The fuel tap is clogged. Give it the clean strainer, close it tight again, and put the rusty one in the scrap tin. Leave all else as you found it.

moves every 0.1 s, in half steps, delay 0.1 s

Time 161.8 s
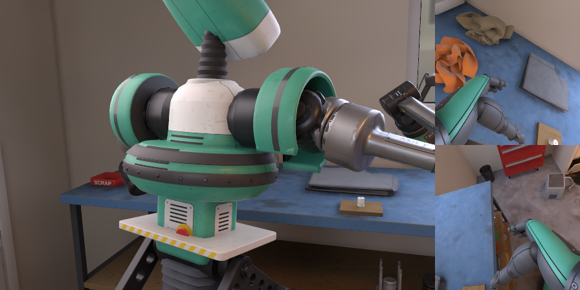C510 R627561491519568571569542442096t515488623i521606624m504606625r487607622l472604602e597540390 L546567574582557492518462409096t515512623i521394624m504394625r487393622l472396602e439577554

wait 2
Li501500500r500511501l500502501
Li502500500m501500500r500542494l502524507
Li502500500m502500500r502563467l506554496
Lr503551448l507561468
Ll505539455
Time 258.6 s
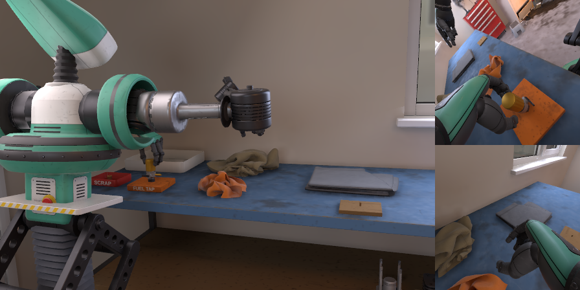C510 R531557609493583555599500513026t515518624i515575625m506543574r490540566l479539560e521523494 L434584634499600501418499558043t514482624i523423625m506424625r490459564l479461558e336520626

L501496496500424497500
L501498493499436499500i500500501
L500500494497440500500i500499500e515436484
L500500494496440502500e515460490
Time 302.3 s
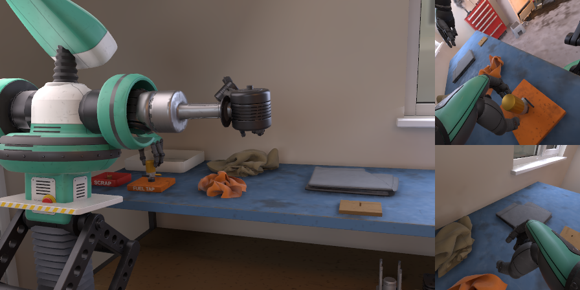C510 R531557609493583555599500513026t515518624i515575625m506543574r490540566l479539560e521523494 L435585633500600500418500557049t516486624i523422625m506422625r490459564l478461558e337524626

L497498497
L493498496r500501501l501500501
L493500493
L493500493
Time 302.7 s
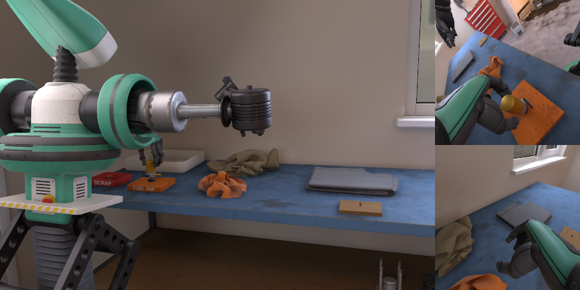C510 R531557609493583555599500513026t515518624i515575625m506543574r490540566l479539560e521523494 L434585632500600500418500558047t515484624i523423625m507422625r490460566l479461559e337524626

L494500494
L493498496
hold
hold
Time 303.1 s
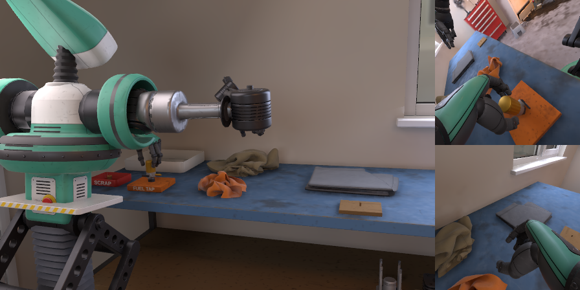C510 R531557609493583555599500513026t515518624i515575625m506543574r490540566l479539560e521523494 L433585631500600500418500557047t515484624i523423625m507422625r490460566l479461560e335524626

L499500499
Le500494500
hold
hold
hold
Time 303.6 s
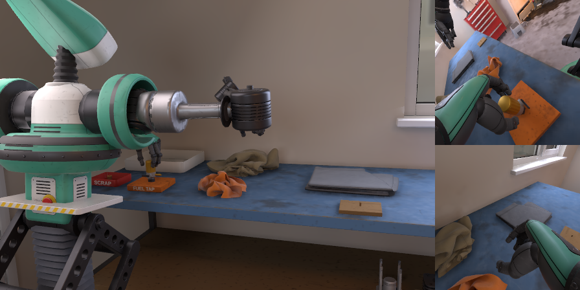C510 R531557609493583555599500513026t515518624i515575625m506543574r490540566l479539560e521523494 L433585631500600500418500557047t515484624i523423625m507422625r490460566l479461560e335523626

hold
Lt500495500i500505500m500505500
hold
Li500505500m500505500
L500500500t500496500i500505500m500499500
Li500505500
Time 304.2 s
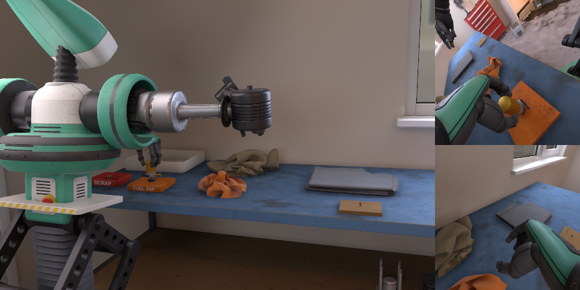C510 R531557609493583555599500513026t515518624i515575625m506543574r490540566l479539560e521523494 L433585631500600500418500558039t515480624i523428625m507425626r490460566l479461560e335523626

Lt500496500i500505500
Lt500496500i500500499
Lt500496500i500499500
Lt500496500
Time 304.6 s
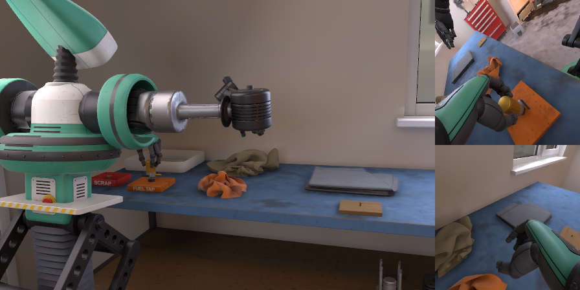C510 R531557609493583555599500513026t515518624i515575625m506543574r490540566l479539560e521523494 L433585631500600500418500558035t515476624i524430626m507423626r490460566l479461560e335523626

Lt500496500
hold
Lt500499500
Lt500493498i499506499m500505499r500500499l500500499
Lt501487496i499510498m499508498r500500497l500500497
L500500500500504500500t501486496m499508498l501500497
L500498500501508499500t501483495i499510498m500509498r500500497
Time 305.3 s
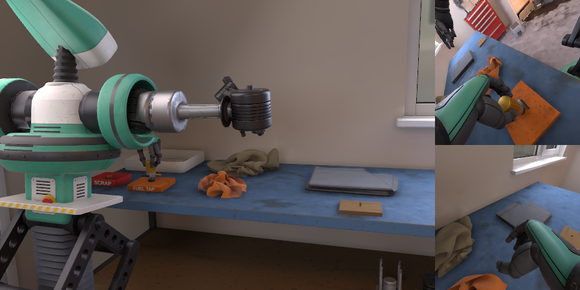C510 R531557609493583555599500513026t515518624i515575625m506543574r490540566l479539560e521523494 L433585631500600500418500558028t515470624i524430626m506425625r490460565l479461558e335523626

L501498501501516499500t501481493i499511497m500510497r500500497l501499497
L501500501500522500500t501480493
L501500501500528500500t501478493i498512497m500511497r500500497l500500498
L501500501500532500500t500476491i498514496m500512496r500499497l500500498
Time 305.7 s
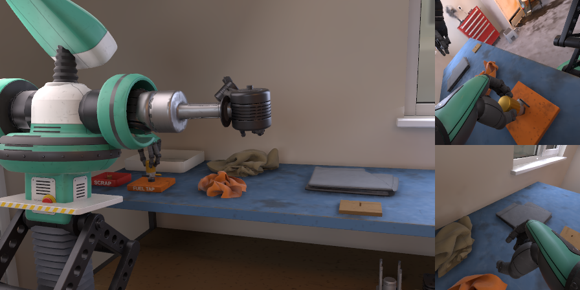C510 R531557609493583555599500513026t515518624i515575625m506543574r490540566l479539560e521523494 L433585631500600500426500568026t517470624i524431625m506426625r490460561l479460555e337525626

L500500500500526500500t499473490i498515496m500513496l500500498
L500500500500514500500t497472488i498517495r500499498l500499498
Lm501513496r500499498
Ll500499499
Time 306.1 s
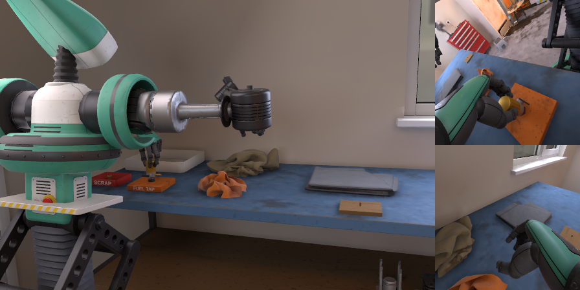C510 R531557609493583555599500513026t515518624i515575625m506543574r490540566l479539560e521523494 L433585631500600500437500578024t520468624i524431625m505427625r490459558l479459552e341526627

Lt495473489r500499499l500499499
hold
L500498500500502500500
L500500500501510501500t494473489r499499499e510494501
L501500501501520501500
L501500501500526500500
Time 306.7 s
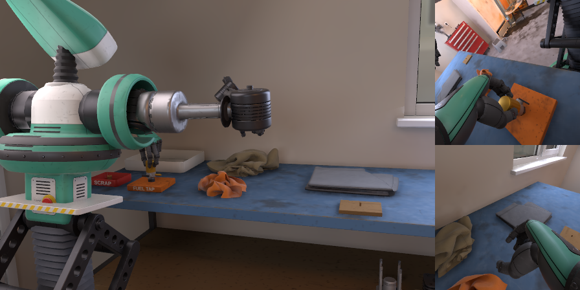C510 R531557609493583555599500513026t515518624i515575625m506543574r490540566l479539560e521523494 L433585631500600500440500580024t520468624i524432625m505427625r490458556l478459551e342526627

L503500503501524499500t493473488i498513496
L503500503501516499500
hold
Lt491474489
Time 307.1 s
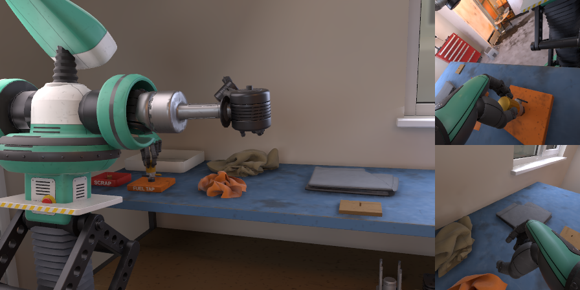C510 R531557609493583555599500513026t515518624i515575625m506543574r490540566l479539560e521523494 L432585631500600500451500587022t520467623i524433625m506427625r490457556l478458551e346527627

hold
L504500501500502500500
L506500503500508500500t490474488
L506500503500516500500
L506500503500520500500
L507500504501518499500t489475489m501514495
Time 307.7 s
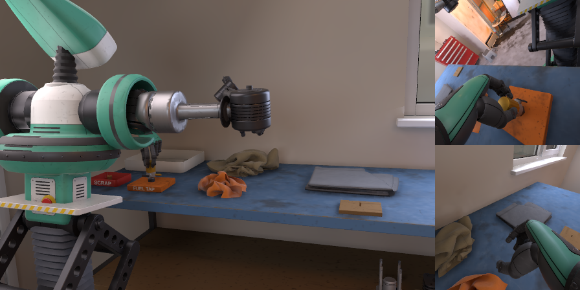C510 R531557609493583555599500513026t515518624i515575625m506543574r490540566l479539560e521523494 L432585631500600500456500590022t520467623i524434625m506427625r490457556l478458551e347527627

L509500503501512499500
L509498503
Lt488476489i499509497
hold
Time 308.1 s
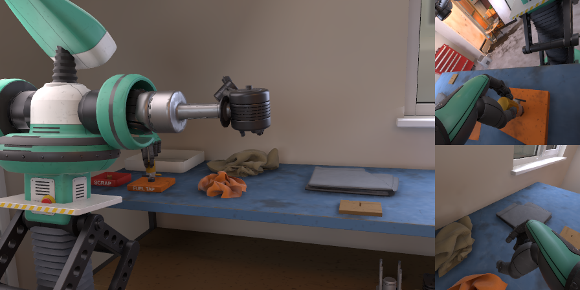C510 R531557609493583555599500513026t515518624i515575625m506543574r490540566l479539560e521523494 L432585632500600500464500593020t519466623i524436624m507427625r490457556l478458551e350528627

L509498503501502499500
L510498504501508499500
L510498504500514500500e521494498
L511500503500516500500e524494498
L511500503501516499500t487477489i499507498m499515495
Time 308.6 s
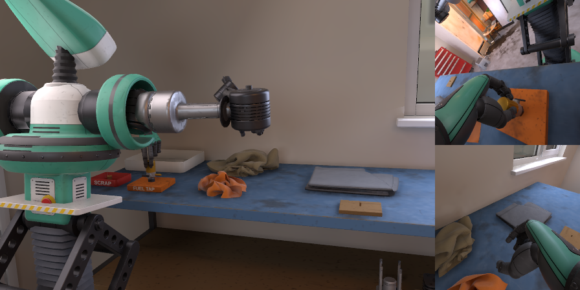C510 R531557609493583555599500513026t515518624i515575625m506543574r490540566l479539560e521523494 L432585632500600500468500595019t519465623i524437624m507427625r490457556l478458551e351527627

L511498503501512499500
hold
hold
Lt495484494i499503499m500512496
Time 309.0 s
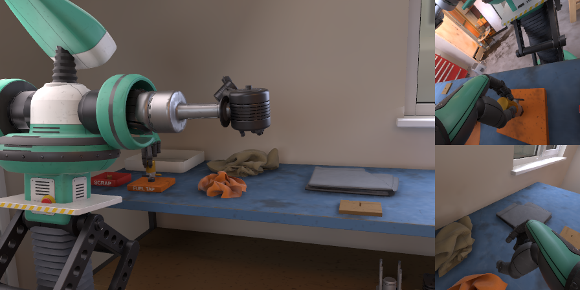C510 R531557609493583555599500513026t515518624i515575625m506543574r490540566l479539560e521523494 L431585632499600500476500597017t520464622i524438623m506427625r490457556l478458551e353527627

Lt496495498i500501500m500504499
Lt500501500i500499500m500499500
Lt498501500i500499500m500499500
L510500501t497502500i499498500m500498500
